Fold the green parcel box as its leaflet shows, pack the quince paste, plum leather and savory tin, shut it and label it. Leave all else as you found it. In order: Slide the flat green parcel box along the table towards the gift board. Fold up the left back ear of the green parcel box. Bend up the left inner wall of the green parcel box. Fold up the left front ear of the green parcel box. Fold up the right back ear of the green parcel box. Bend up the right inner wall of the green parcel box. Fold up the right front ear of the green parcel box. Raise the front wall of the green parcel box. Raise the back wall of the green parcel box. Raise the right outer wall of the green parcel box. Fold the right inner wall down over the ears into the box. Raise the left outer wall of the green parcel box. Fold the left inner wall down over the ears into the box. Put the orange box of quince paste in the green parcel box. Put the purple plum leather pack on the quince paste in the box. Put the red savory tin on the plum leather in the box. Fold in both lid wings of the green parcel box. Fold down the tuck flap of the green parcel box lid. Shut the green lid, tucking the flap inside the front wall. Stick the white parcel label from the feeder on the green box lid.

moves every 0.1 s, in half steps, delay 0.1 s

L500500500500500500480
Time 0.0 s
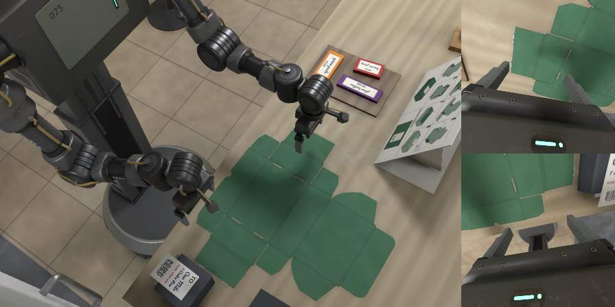C561 R455786364500600500444500417110e382753383 L536792420500600500444500417110e473741465

L491510475495500493500
L475524433488502483500
L462534402483502474500
L457536389481502470500
L457538389479502470500
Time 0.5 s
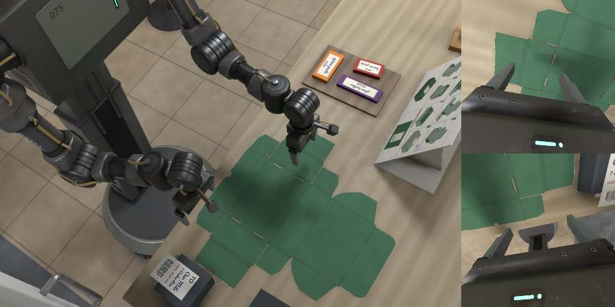C561 R455786364500600500444500417110e382753382 L530798403515598490443500418090e467743464

L459536391479502470500
L459536391479502470500
L459536391479502470500
L459536389479504470500
L457534391479504472500e481480446
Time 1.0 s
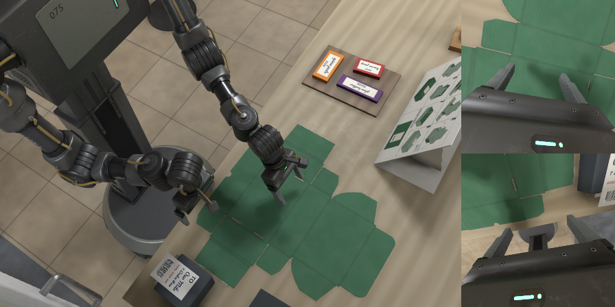C561 R455786364500600500444500417110e382753382 L519807377538589473441501419090e460743457

L468524416482502478500e491480455
L484510458e498490478
L499502492496500496500
hold
hold
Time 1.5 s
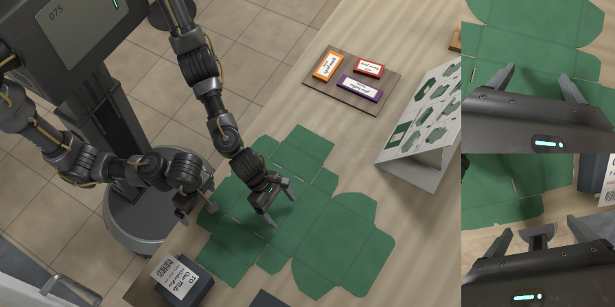C561 R455786364500600500444500417110e383753383 L515810366546582466441500420090e459740451

L502522498
L502542496e516482480
L500546498e518480478
L504532502e516484486
L509518515502502504500
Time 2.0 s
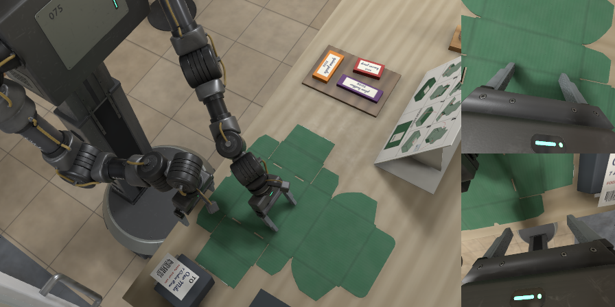C561 R455786364500600500444500417110e383752382 L516816365547581465441500420090e462737447

L517520534505500507500
L531520555509498513500
L543520573512498515500
L555520590514498520500
L558520596514498520500
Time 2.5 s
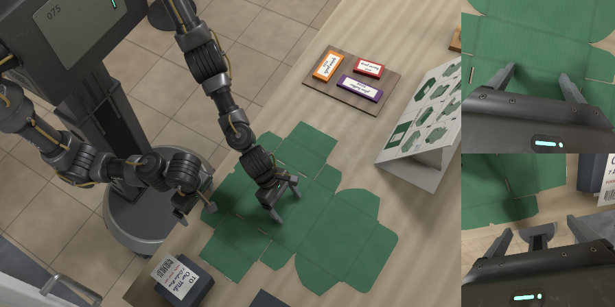C561 R455786364500600500444500417110e382753383 L522816376540587471440500420091e467740456

L554520584512498517500
L539520566509498513500
L529520551507498511500
L522520540505498509500
hold
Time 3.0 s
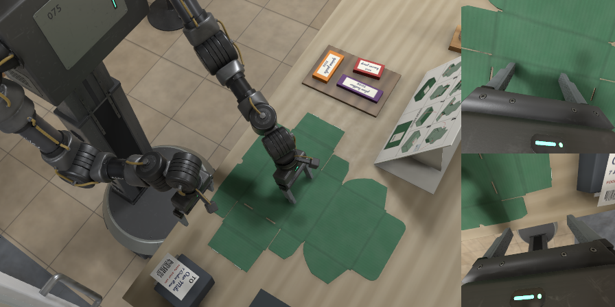C561 R455786364500600500444500417110e382753383 L531817388532592477441500419090e472740461

hold
hold
hold
hold
L507518527
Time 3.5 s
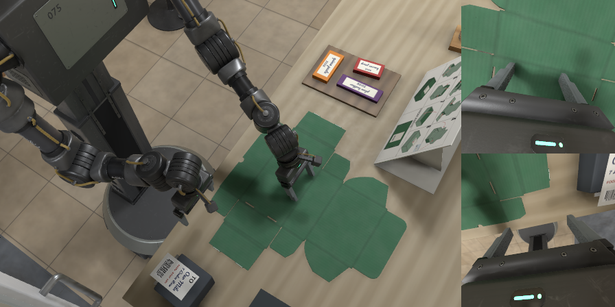C561 R455786364500600500444500417110e383753383 L531817389531592477442500419090e472740462

L508518539
L511518549
L509520547
L506520537
hold
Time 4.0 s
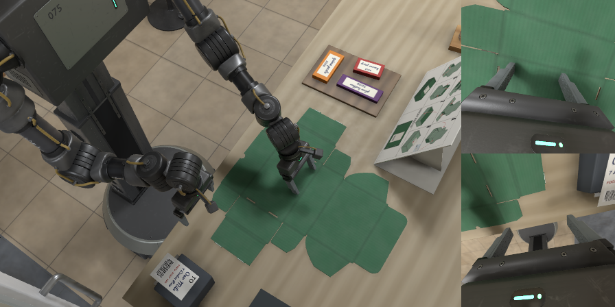C561 R455786364500600500444500417110e383753383 L533817396532592477441500419090e472743468

hold
hold
L501498512
L501472512
L501432506
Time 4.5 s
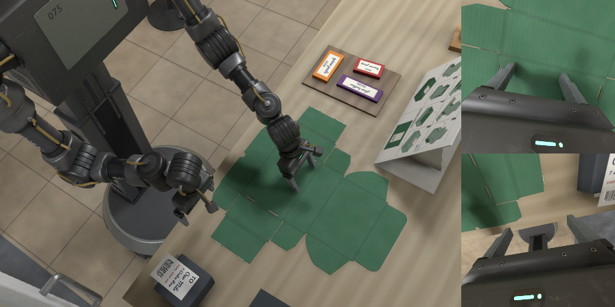C561 R455786364500600500444500417110e383753383 L533815398531593478442500419090e471744470

L500406502
L500428502
L498470500
L500496500
hold
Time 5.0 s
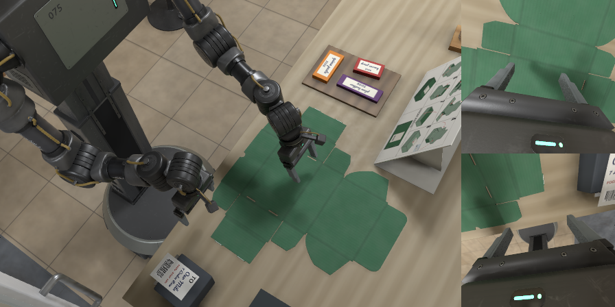C561 R455786364500600500444500417110e383753383 L533802398531593478442500419090e470745472

hold
hold
L498500500
hold
L498500498
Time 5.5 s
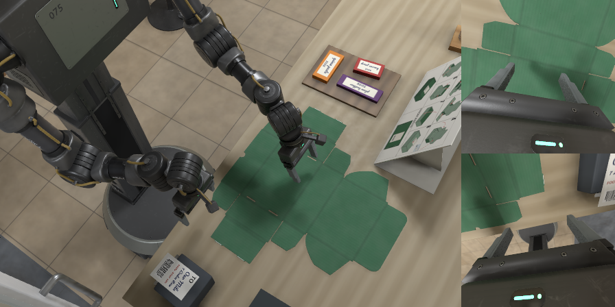C561 R455786364500600500444500417110e383753383 L533802398530593478442500419090e470745472

hold
hold
hold
B497500503
B489500513
L500500502 B478499528
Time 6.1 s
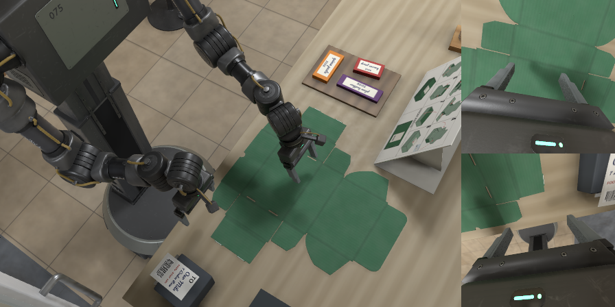C561 R455786365500600500444500417110e382753383 L533802398530593478442500418090e468745474

R497496506 L497496508 B466499544
B455498556
L495494508 B447497565
R496498504 B442496572
L500500500 B439496576
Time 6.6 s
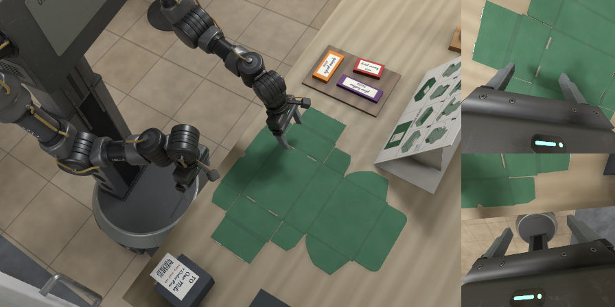C561 R452786391500600500460500408110e376752396 L521802439534593484458500409090e441745503

L498500500 B439496575
B441496573
B446496567
B453497558
L502500496 B462498545
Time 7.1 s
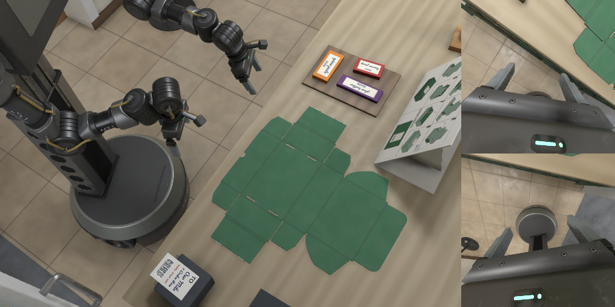C561 R438786425500600500486500401110e364752410 L492802490537593493484500401090e400745530

L505502494 B473499531
R505502494 B485499517
L507504495 B498499510
R504504496 B512500519
R506504501 B525500538
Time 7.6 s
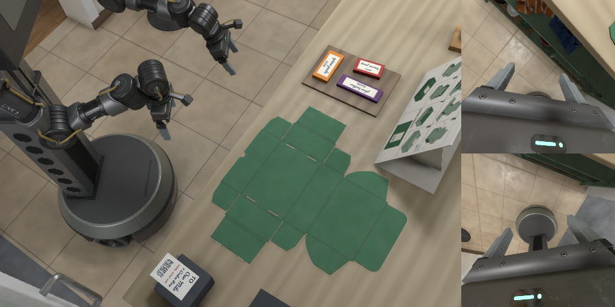C561 R432786435501600500494500400110e362753413 L481801503538592497492500400090e390745535

L506506505 B534501556
L505506507 B539502564
B540502566
B535502557
R496498500 B525501543
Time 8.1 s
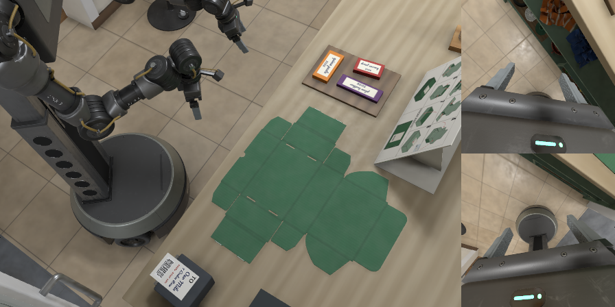C561 R456786457500600500514500401110e392752423 L491802535537593504511500401090e394745548

B514500524
R492496495 B507500503
L495494493 B509500484
B517500469
R506504497 L507502495 B527499457
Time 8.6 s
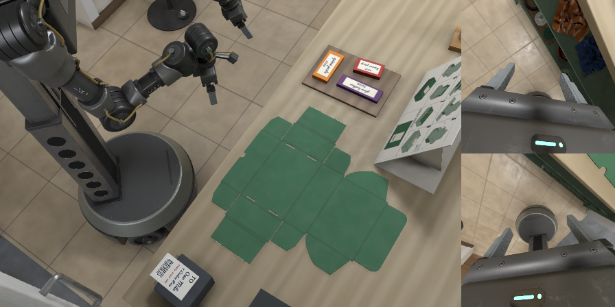C561 R462785462501600500517500401110e399753424 L495801540538592505515499401090e401745549

R510506497 L512508499 B535499448
B542498439
L502502498 B547497431
L498498496 B550497424
R498500496 B551497423
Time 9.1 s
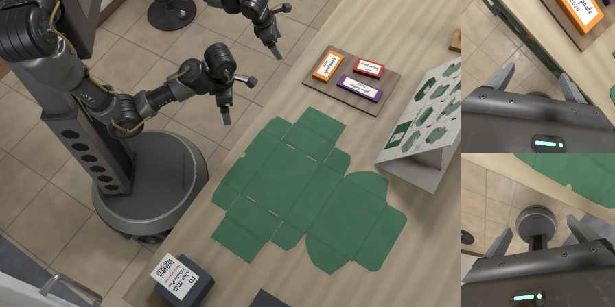C561 R478786439500600500495500400110e408753415 L527802508538593497493499400090e439744537

B552496421
L500500498 B552496421
R500500498 B549496426
B544497434
B539498442
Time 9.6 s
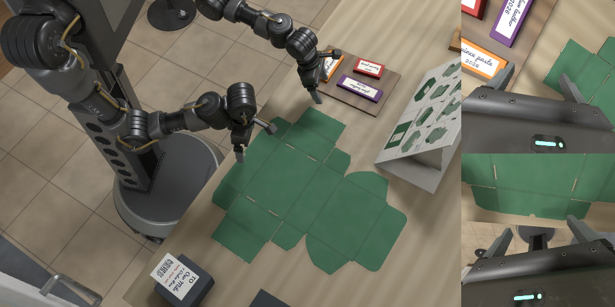C561 R491786406500600500468500405110e416753403 L556802458535593487466500406090e479744511

L496496504 B532498454
R498498504 B524499464
B515499477
L498498504 B506499490
R497496506 L497498506
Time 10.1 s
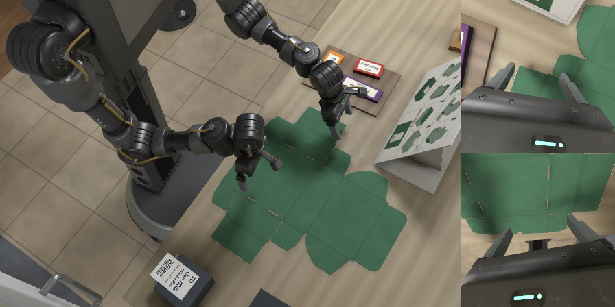C561 R494786388500600500456500410110e419753397 L566802432533593483454500411090e493744497

hold
hold
hold
hold
hold
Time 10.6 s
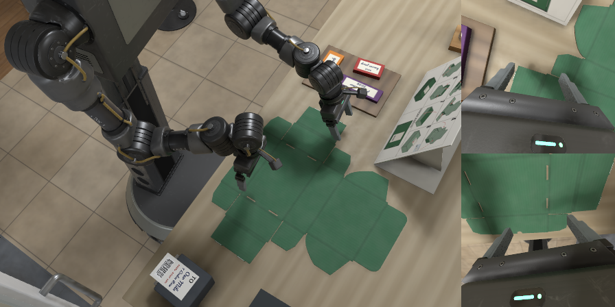C561 R493786389500600500456500410110e418753397 L565802432533593482454500411090e493745497

hold
hold
R495498487491508489486 L481494504498504498460 B500500500
R492498475482516480500 L465492506498506496460
R489496467476520475500 L455490509496508496460
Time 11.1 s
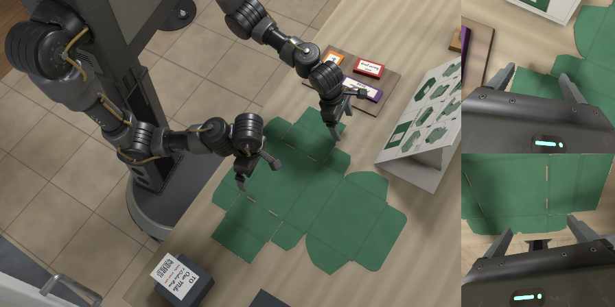C561 R493786387504600496452498412109e414753393 L563802433533592481452500412086e490746500

R489494467475520473500 L453486509497508494460
R489494467475520473500 L455488509497510494460
R491494467477520473500 L455490509498510496460
R493494467477520473500 L457492510496510496461
R491494467477520473500 L457490508496508496500
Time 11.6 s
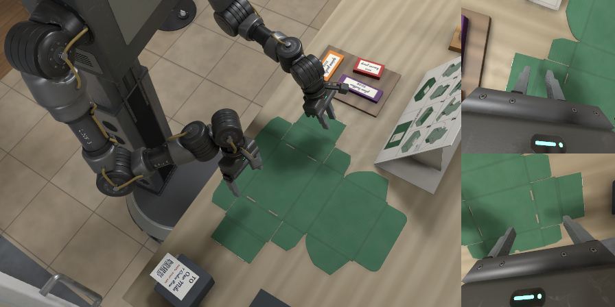C561 R490784379523593472437493423096e406749367 L552798435536590476446500416017e481751508

R487494467478520476500 L457490510496508496500
R487494467478520476500 L459488510498508496500
R488494465479520474500 L471494507498506496500
R488496461477518473500
R487506452482514476500
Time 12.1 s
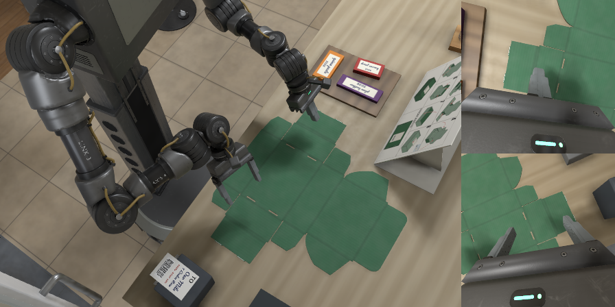C561 R487783371536578449423494436096e417732340 L543796437538588472441500420000e476753515

R487518446490506483500
R493530455502492496500
R497536474515480510500
R501536488520474518500
R503532494522474518500
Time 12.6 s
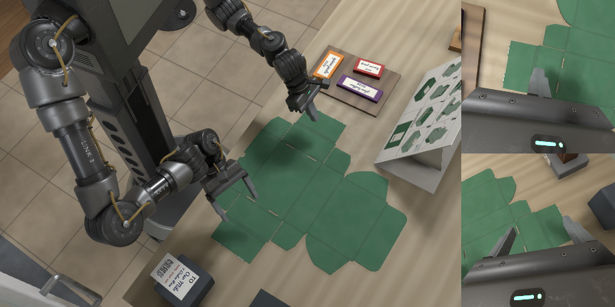C561 R485789361542576450426497433096e412725332 L543796437538588472441500420000e476753515

R505530494520476518500e404568553
R503530492518476516500e425568569
R503524492517480514500e457552562
R499514494e478528536
Re495508512
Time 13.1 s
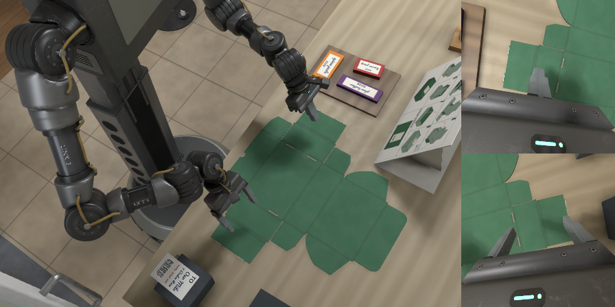C561 R485796359538588472440500420096e397739345 L543796437538588472441500420000e476753515

hold
hold
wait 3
L502500500
hold
hold
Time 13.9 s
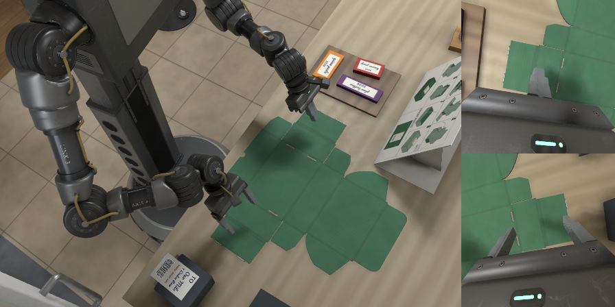C561 R485796359538588472440500420096e396739345 L543796437538588472441500420000e476753515

hold
R520524518507500511500 L534524483502500504500
R541548534514500522500 L568548465505500507500
R553564550519500528500 L589560453505500509500
R558562546519500528500e602518579 L591562453507500509500
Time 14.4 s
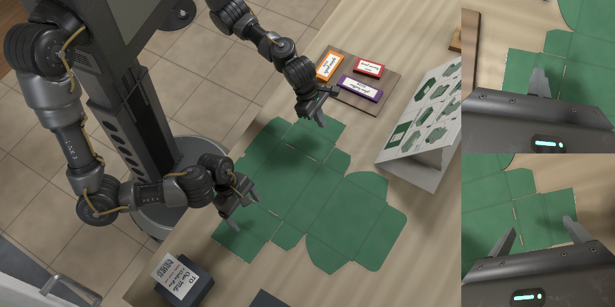C561 R491804364528594479440500420096e407746358 L554804432535590474441500420000e485750505

R551558547519500526500 L585558454505500509500
R544552543518500524500 L577550458505500507500
R529550533514500518500 L551544469504500504500
R512546515 L520538482
R502534502 L501528494
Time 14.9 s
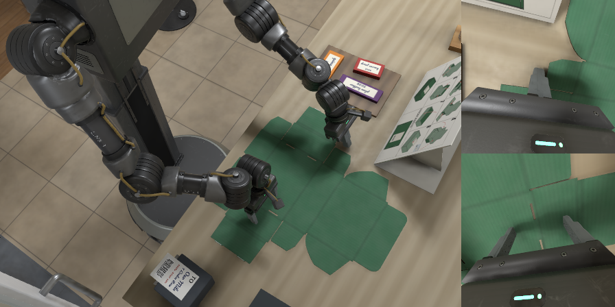C561 R501817373511599492441500420096e427744368 L569817423530593478440500420000e501736485

R496520500 L498512500
hold
hold
R496524500 L495508489
R496528500 L490506483500498500500
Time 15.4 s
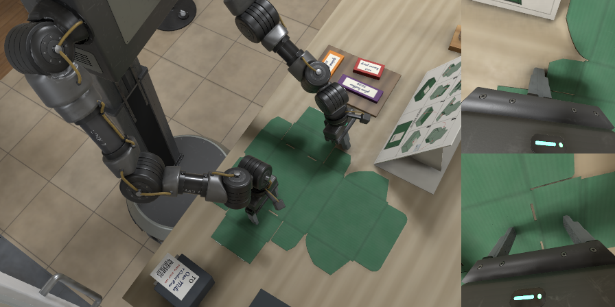C561 R501817373512599491441500420096e427744367 L568817423531592478441500420000e502736485

L486504480
L493500485500500502500
L499490490
L499476490
L495464485
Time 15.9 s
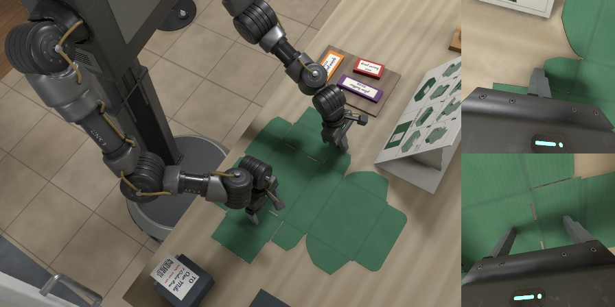C561 R501817373512599492441500420096e427744367 L566815421531593478441500419000e500737485

L490458479
L481452466
L473454453
L462466436
L453486425
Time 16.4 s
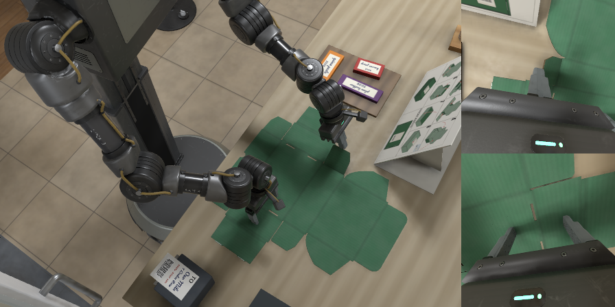C561 R501817373512599491441500420096e427744367 L561803414531592478441501419000e496739484

L450514420
L457532427
L466556442
L478568460
L488558477
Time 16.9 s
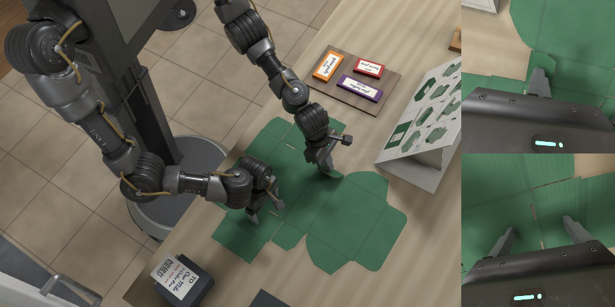C561 R501817373512599492441500420096e427744367 L550812399531593478441500419000e494734471

L501534494
L518488520
L537450546
L555450574
L565474589
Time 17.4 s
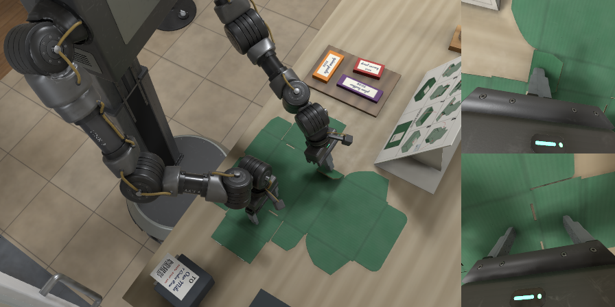C561 R501817373512599491441500420096e427744367 L555808405531592477441500419000e494737478

L552498604502500502500e512526580
L525506609504500504500
L506510613505500507500
L503512613505500507500
L505512611505500507500
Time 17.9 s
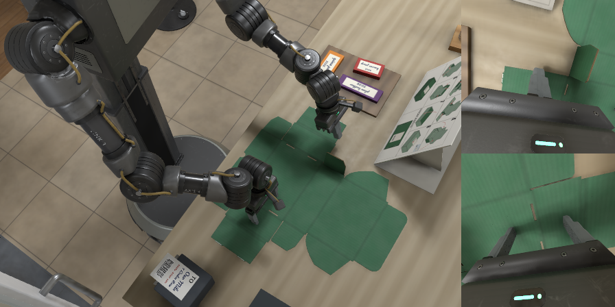C561 R501817373512599491441500420096e427744367 L561808433527594480441500419000e493745498

L503514609505500507500
L500526602505500507500
L495542592505500507500
L494550562503500506500
L498546522
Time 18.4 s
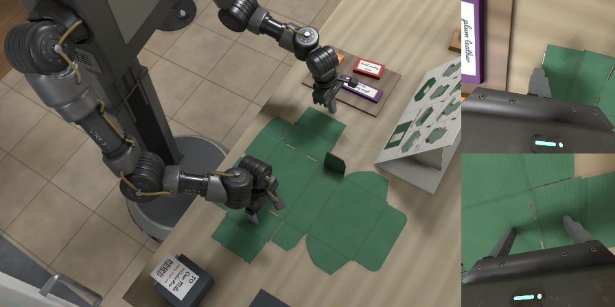C561 R501817373512599491441500420096e427744367 L560815457523596483441500419000e487749510

L497530494
L494514481
L492506479
L496502483
L499492488
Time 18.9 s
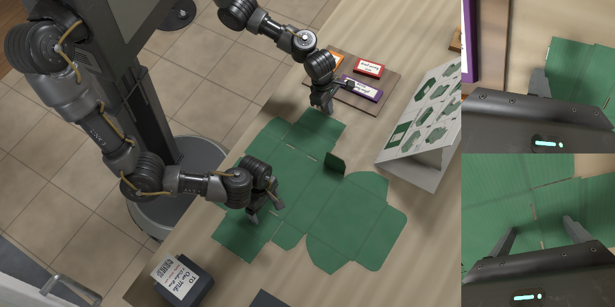C561 R501817373512599491441500420096e427744367 L558818456523596484441500419000e487749510

L501478490
L497462486
L494452479
L485448468
L478450458
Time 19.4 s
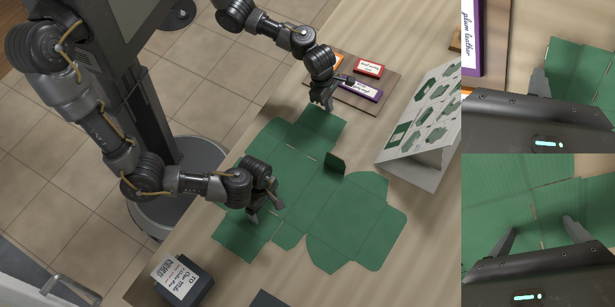C561 R501817373512599491441500420096e427744367 L557808454523596484441500419000e484750508

L471464447
L466480442
L459502431
L457518427
L457530429
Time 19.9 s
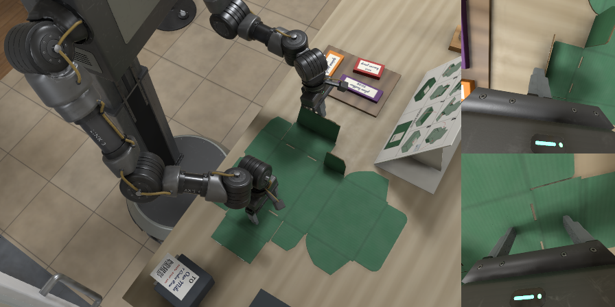C561 R501817373512599492441500420096e427744367 L547803441523596484441500419000e481750503

L462538438
L490516481496500496500
L529480531493500489500
L555470572491500489500
L559486589495500493500
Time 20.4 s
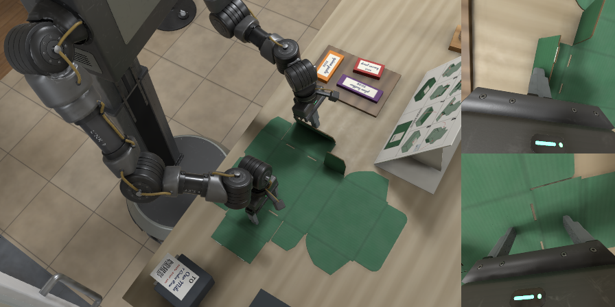C561 R501817373512599492441500420096e427744367 L547803441528594480441500419000e480751507

L522506581496500498500
L473514564
L436518552500500498500
L429518547e437512568
L430526531e449506567
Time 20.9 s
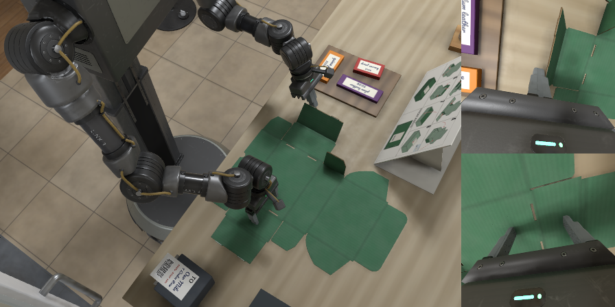C561 R501817373512599491441500420096e427744367 L541805458530593478441500419000e468754520

L433536511500500500500e465500563
L438544482e489496547
L446548458
L468536461
L488518479
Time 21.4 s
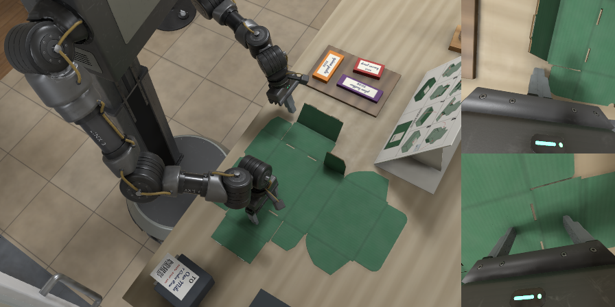C561 R501817373512599492441500420096e427744367 L526814455531593478441500419000e465754529

hold
hold
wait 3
L507504495
L509506495
hold
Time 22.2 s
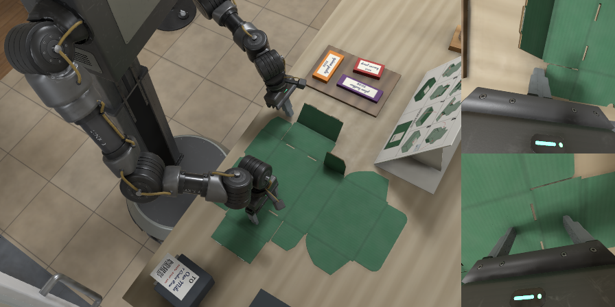C561 R501817373512599492441500420096e427744367 L526814454531593478441500419000e466754529

hold
hold
L504518496
L503530494
L497526488
L494510481
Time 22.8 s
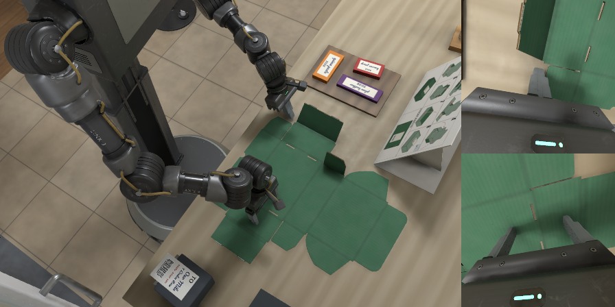C561 R501817373512599492441500420096e427744367 L526817454531593478441500419000e467754529

L492506479
L492502481
L497492488
L499478490
L495464485
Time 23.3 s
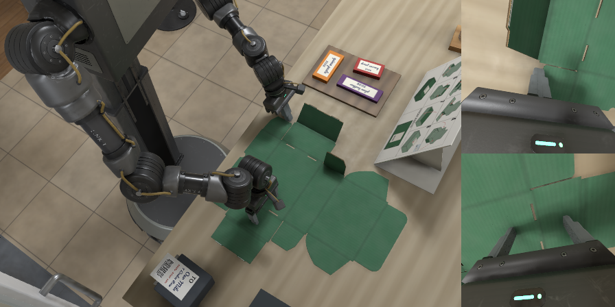C561 R501817373512599492441500420096e427744367 L525816452531593479441501419000e467754528

L490458477
L481454466
L473452451
L461466434
L452486421
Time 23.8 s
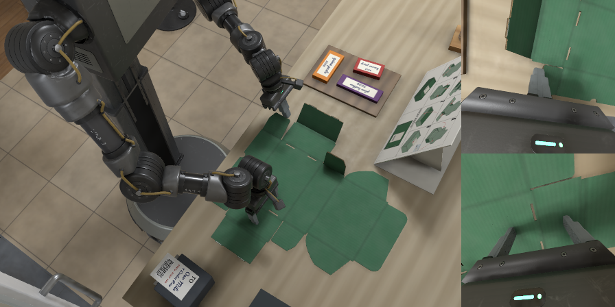C561 R501817373512599491441500420096e427744367 L521804447531593479441501419000e469754525

L450516420498500502500
L457530429
L465554446
L476566459
L488560477
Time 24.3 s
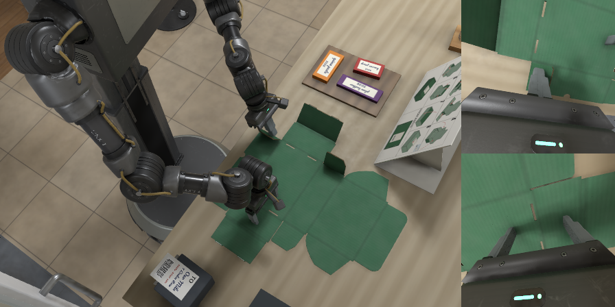C561 R501817373512599492441500420096e427744367 L509810430531593478441500419000e475753516

L499532492
L520482522
R496524500 L539448550502500502540
R496506500 L559450572504500504540
R496486496500500500460 L565476569505500507540
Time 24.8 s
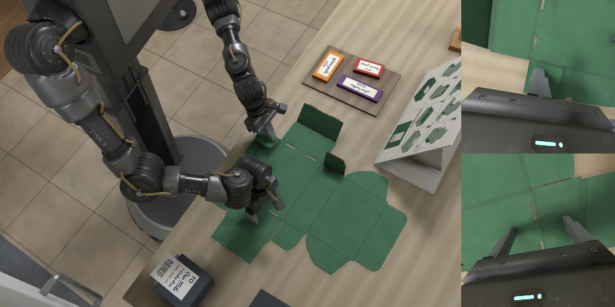C561 R501817373512599492441500420096e427744367 L512809435530593478441500419008e472754521

R491478471496500496460 L576498528509500511540
R488476444495500491460 L579504476512500515540
R481484428493500491460 L577512434514500518540
R486490422493500491460e467486446 L567522418514500518538
R496494423493500491460 L549534411511500515500
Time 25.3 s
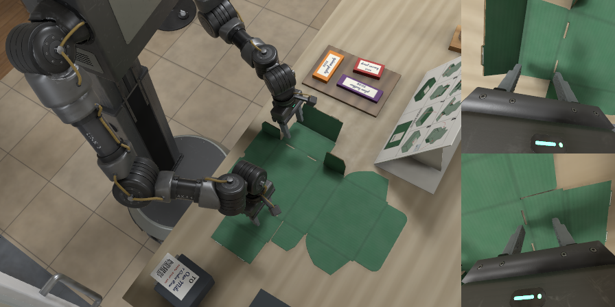C561 R498813362516598488441500419045e420744361 L530809433519597486441500419080e476751499

R507496428493500489463 L529542413509500513500
R523502436491500487500 L512544443
R534508439489500485500 L502538478502500502500
R544510442489500485500 L498528502
R543514450491500487500
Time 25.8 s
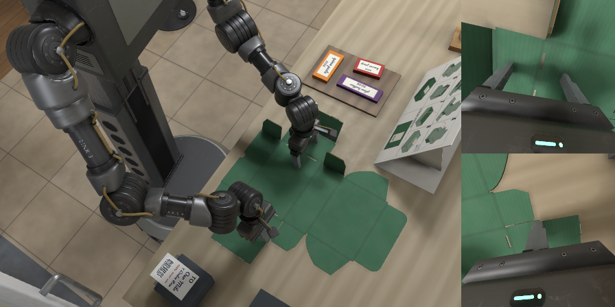C561 R503813345526595481441500419000e419738350 L536817418512599492441500419096e486743484

R534524465
R516532486496500498500
R504524498
hold
hold
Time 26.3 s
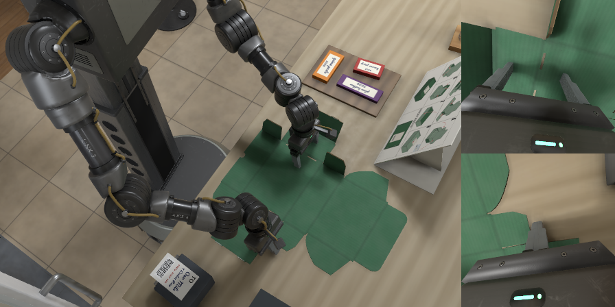C561 R507817340530592477441500419000e421737350 L536817418512599491441500419096e486744484

R507508509 L498526504
R512508517 L498530502
R514506520
R512502515
R509490507
